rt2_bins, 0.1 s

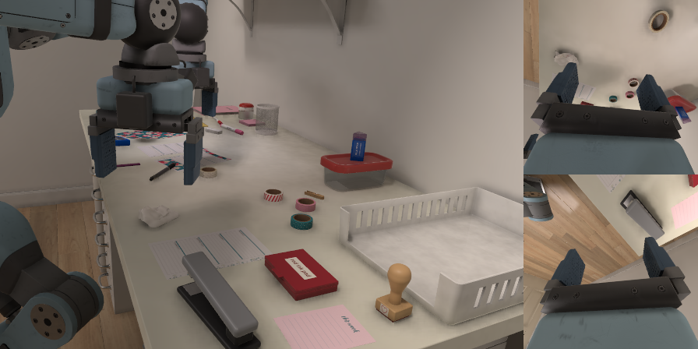R 621 -75 182, 0 0 -100, 97 26 0, 94. L 470 290 177, 0 0 -100, 42 91 0, 94. Camera 905 -485 341, -31 90 -32, 94 34 6

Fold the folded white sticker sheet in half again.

1 128 128 128 128 128 128 0 128 128 128 128 128 128 0
